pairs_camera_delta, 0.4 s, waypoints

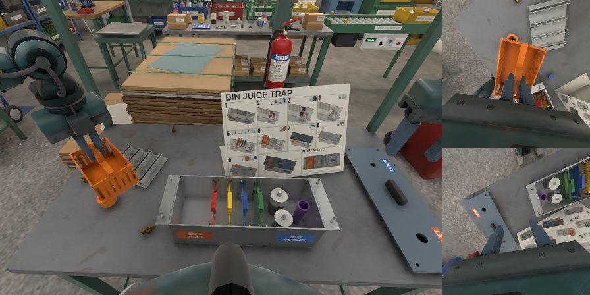R 340 6 363, 1 72 69, -98 -14 15, 56. L -280 10 455, -1 72 69, 69 -49 53, 11. Base. Camera 572, 0 -72 -69

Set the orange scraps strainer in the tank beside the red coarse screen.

R: position x=+0 y=+0 z=+0 | L: position x=+102 y=+11 z=-12 rotation rx=+0.1 ry=+17.1 rz=+16.1 grip=-11 | base forward=+0 left=+0 turn_left=+0.0
